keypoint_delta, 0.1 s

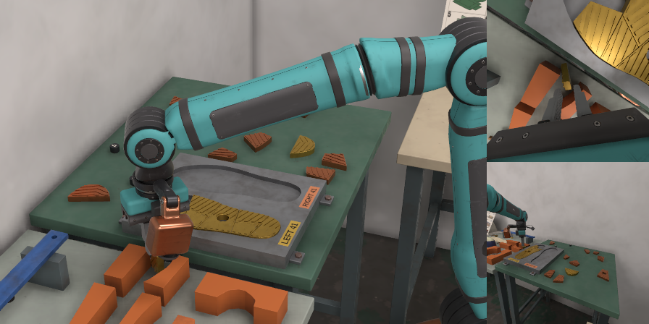R -162 891 1174, 0 100 0, 91 0 42, 23. Camera 930, 0 52 85, 100 1 0

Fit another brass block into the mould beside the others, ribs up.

R500520500500501500500501501
